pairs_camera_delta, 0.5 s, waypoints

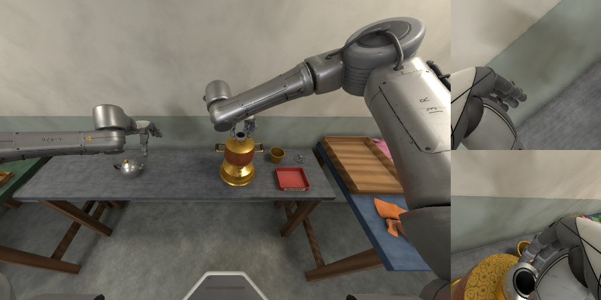R 61 -64 659, 0 70 72, 82 -41 39, 45, tips 14 20 134, 26 81 135, 6 83 135, -11 77 131. L -318 -26 693, 0 69 72, -10 72 -69, 104, tips 9 10 133, 25 -112 134, 7 -113 136, -11 -113 131. Base. Head 0 46. Camera 684, 0 -69 -72

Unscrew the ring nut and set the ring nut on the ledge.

R: position x=+1 y=+2 z=-3 rotation rx=+0.0 ry=-42.3 rz=-43.1 grip=-15 thumb thumb_x=+1 thumb_y=+25 thumb_z=-5 index index_x=-1 index_y=-16 index_z=-3 middle middle_x=+0 middle_y=-10 middle_z=-2 ring ring_x=+0 ring_y=-1 ring_z=+0 | L: position x=+1 y=+0 z=+0 rotation rx=+0.0 ry=-0.6 rz=+0.0 thumb thumb_x=+0 thumb_y=+0 thumb_z=+0 index index_x=+0 index_y=+0 index_z=+1 middle middle_x=+0 middle_y=+0 middle_z=+0 ring ring_x=+0 ring_y=+1 ring_z=+0 | base forward=+0 left=+0 turn_left=+0.0
